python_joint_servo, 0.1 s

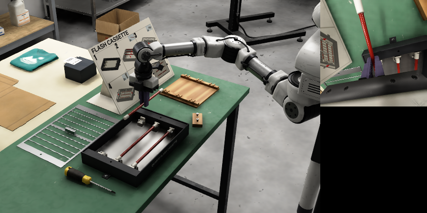R joints 23 104 -90 78 -77 93 -37, 807 174 85, 0 0 -100, -100 -4 0, 9. Torso joints 575. Base. Camera -103 1334 1020, 49 -68 -54, -81 -58 0
arm.servo_j([0.395, 1.809, -1.565, 1.355, -1.336, 1.631, -0.640])
arm.gripper.move(0.009)
torso.move(0.575)
base.move(0.000, 0.000, 0.000)

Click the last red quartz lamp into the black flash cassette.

arm.servo_j([0.285, 1.810, -1.575, 1.305, -1.336, 1.631, -0.589])
arm.gripper.move(0.000)
